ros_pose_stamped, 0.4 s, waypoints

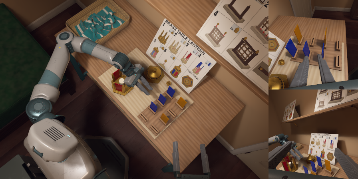R 470 -319 1198, 66 74 -7, 68 -64 -36, 128. L 580 35 984, 20 -67 -71, -95 -32 4, 26. Base. Camera 212 -248 2166, 25 27 -93, 75 -67 0
right_pose: {position: {x: 0.4704, y: -0.3193, z: 1.1978}, orientation: {x: -0.712, y: -0.170, z: -0.559, w: 0.389}}
right_gripper: {position: 0.1280}
left_pose: {position: {x: 0.5800, y: 0.0354, z: 0.9844}, orientation: {x: 0.757, y: -0.531, z: 0.298, w: 0.236}}
left_gripper: {position: 0.0259}
base: {forward: 0.0000, left: 0.0000, turn_left: 0.000}

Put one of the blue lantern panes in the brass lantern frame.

right_pose: {position: {x: 0.4704, y: -0.3199, z: 1.1976}, orientation: {x: -0.712, y: -0.170, z: -0.560, w: 0.389}}
left_pose: {position: {x: 0.5572, y: -0.0355, z: 0.9809}, orientation: {x: 0.650, y: -0.642, z: 0.288, w: 0.287}}
base: {forward: 0.0000, left: 0.0002, turn_left: 0.000}
